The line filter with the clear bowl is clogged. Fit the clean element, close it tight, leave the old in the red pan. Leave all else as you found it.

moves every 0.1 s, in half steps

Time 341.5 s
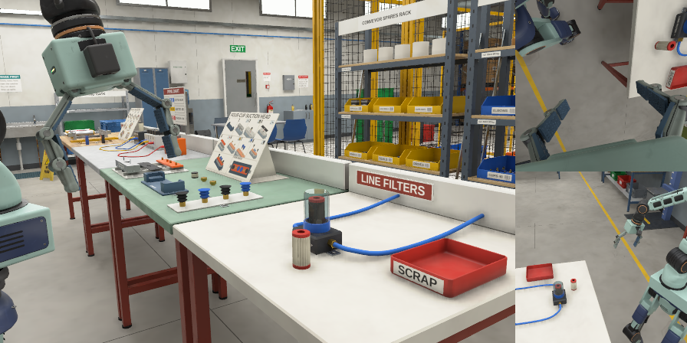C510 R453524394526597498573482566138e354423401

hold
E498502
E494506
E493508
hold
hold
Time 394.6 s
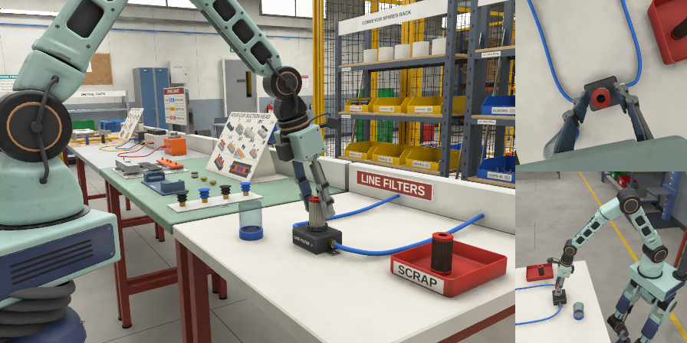C510 R529560476527595514546500411056e450432444

R498442500493482502500
R491444504489470504506
R479458511487464503500
R458476523485458505507
R435490532482452506500
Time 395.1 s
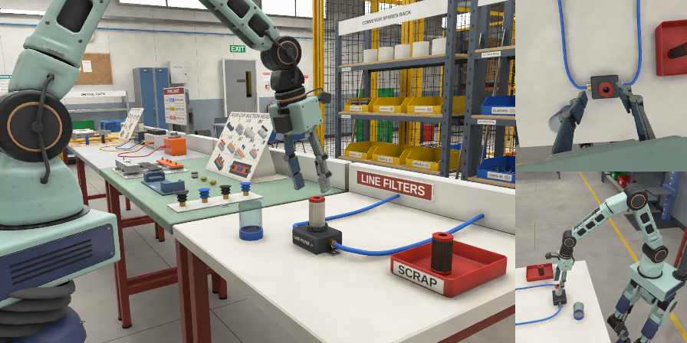C510 R524547478521597511569493428070e444428440

R419496538482446508508
R414500541483442510500
R414504541485440513508
R418504540487442511500
R426508536489444512506
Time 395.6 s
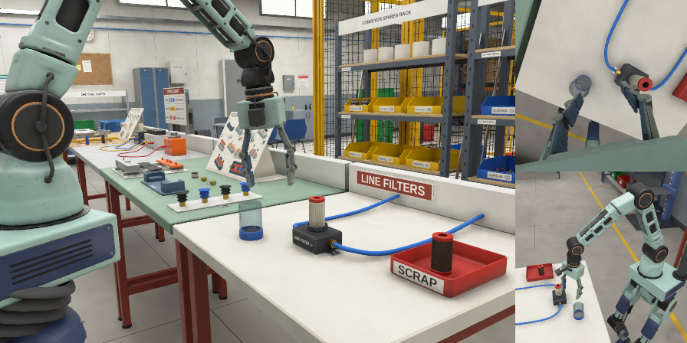C510 R501547489509600504597493476085e439427442

R440516527491452512500
R458522519493460511503
R479524511496472507500
R491522504499484506500
hold
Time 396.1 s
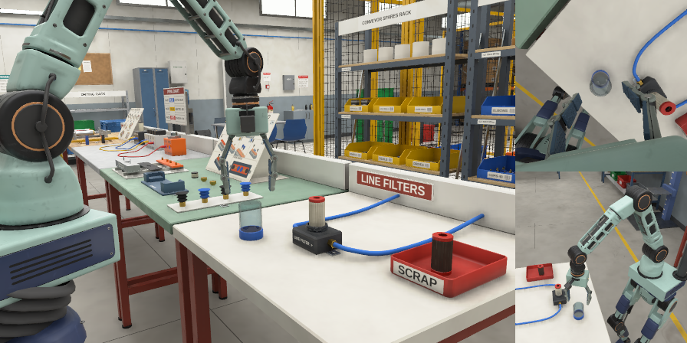C510 R491552494500600500600500510092e441429445

R500504500502498500500
hold
hold
R501516502500500500494
R500534502498500500486
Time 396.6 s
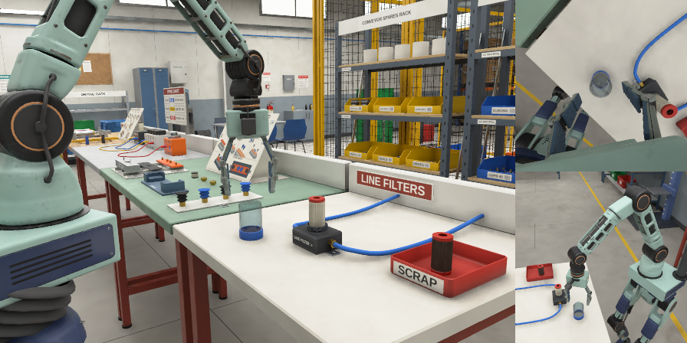C510 R491554494500600500599500511092e442429445

R500548502
R500552502500500500486
R500546502
R500534502
R500524502
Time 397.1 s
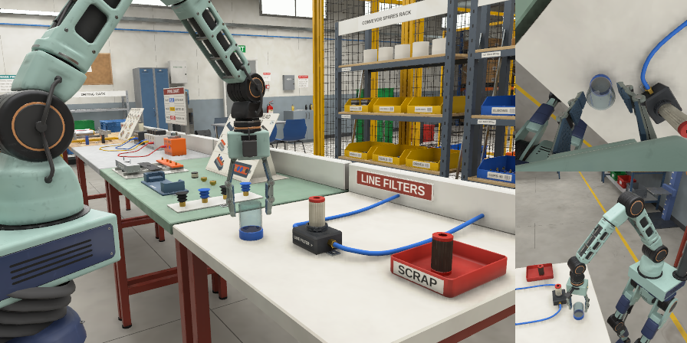C510 R491566495500600500599500511073e447434451

R500516500
R500508500
hold
hold
R500498500500500500468
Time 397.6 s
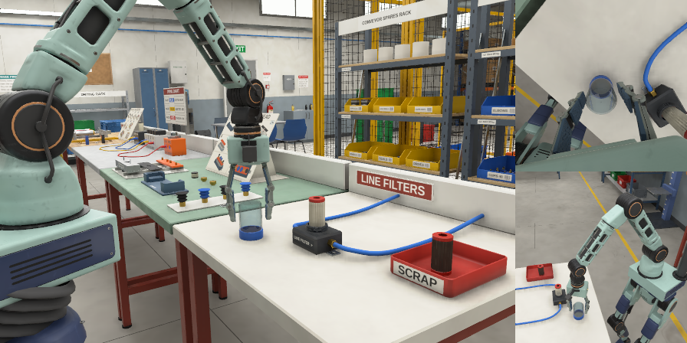C510 R491568495500600500599500511073e448435452

hold
R500500500
hold
hold
hold
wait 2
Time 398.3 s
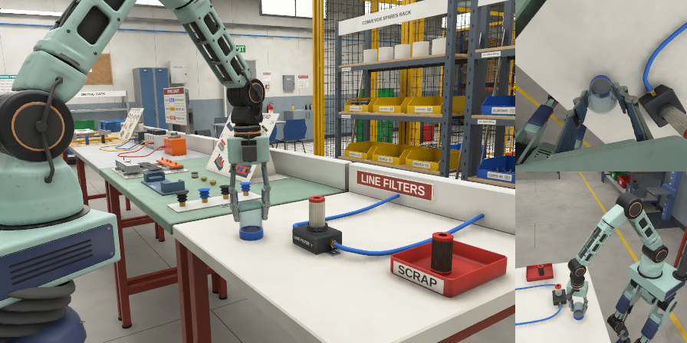C510 R491568495500600500599500511055e448435452

R500480500500490500500
R500454500500476500500
R500426500500460500500
R500410498500450500500
R507398498500442500500
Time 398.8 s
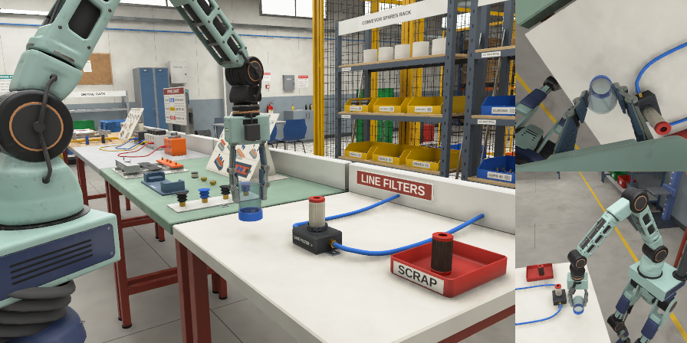C510 R491556495500600500594500533055e443429444

R514398493500436502500
R535414482500430502500
R558434471500428502500
R577462461500430502500
R592484452500432500500
